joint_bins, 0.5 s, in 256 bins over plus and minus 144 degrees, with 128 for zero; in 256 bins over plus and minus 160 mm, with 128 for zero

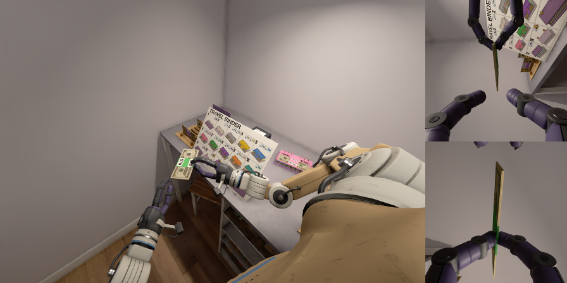R joints 16 63 -75 111 48 3 47, 436 -270 229, 90 44 3, -2 -2 100, 0, tips 0 -6 144, 0 6 146. L joints 34 5 -89 87 35 -15 31, 411 -150 230, 66 -75 0, 0 0 -100, 24, tips 0 21 146, 0 -20 146. Torso joints 699. Base. Head -40 39. Camera 80 -58 669, 59 -50 -63, -65 -76 0

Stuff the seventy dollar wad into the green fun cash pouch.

128 128 128 128 128 128 128 1 128 128 128 128 128 128 129 125 130 124 124 128 132 22 128 121 128 128 133 128 128 128 128 128 128 128
